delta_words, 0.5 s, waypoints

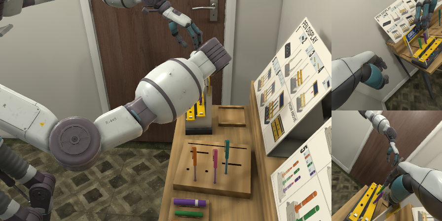R 87 572 1037, 3 95 32, -7 -32 94, 20, tips 20 42 153, 30 83 156, 6 82 154. L 46 575 1377, 12 99 -5, -92 12 38, 32, tips 23 -65 146, 30 -117 155, 6 -118 155. Base. Camera 769, -3 56 83, 100 6 0

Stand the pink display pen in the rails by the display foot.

R right 2 up 39 near 91 cw 5 tipright 1 close 1t500500500i500500500m500500500 L up 1 open 1t500501501i500500500m500500500 B500500500
